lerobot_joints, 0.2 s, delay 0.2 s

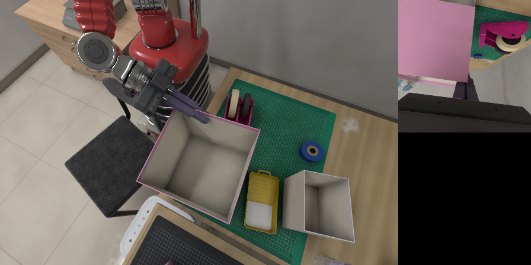R joints -26 14 115 76 57 -116, 422 438 1029, -9 86 -51, -100 -7 6, 3. Camera 631 545 1453, -35 -22 -91, -45 89 -4
{"j1.pos": -25.6, "j2.pos": 14.5, "j3.pos": 115.4, "j4.pos": 75.8, "j5.pos": 56.7, "j6.pos": -116.2, "grip.pos": 2}

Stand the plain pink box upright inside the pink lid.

{"j1.pos": -25.2, "j2.pos": 16.8, "j3.pos": 116.8, "j4.pos": 78.3, "j5.pos": 56.2, "j6.pos": -121.2, "grip.pos": 0}
